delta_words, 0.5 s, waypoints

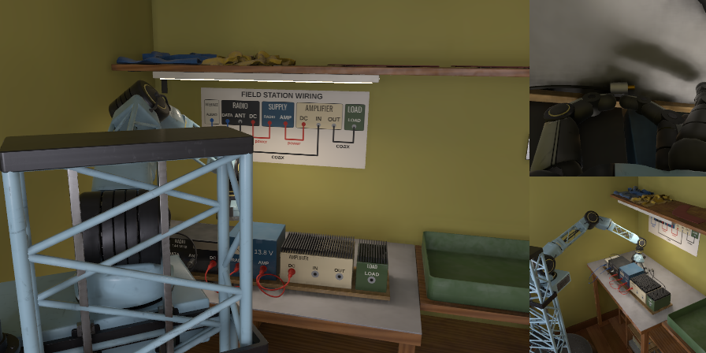R -94 620 1475, 4 95 -31, 100 -6 -7, 4, tips 0 -15 157, 30 124 157, 0 13 160, -30 124 157. Base. Camera 636, 0 24 97, 100 -1 0

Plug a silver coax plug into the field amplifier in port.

R right 2 down 8 away 9 tipright 1 open 1t500499501i500500500m500500500r500500500 B500500500
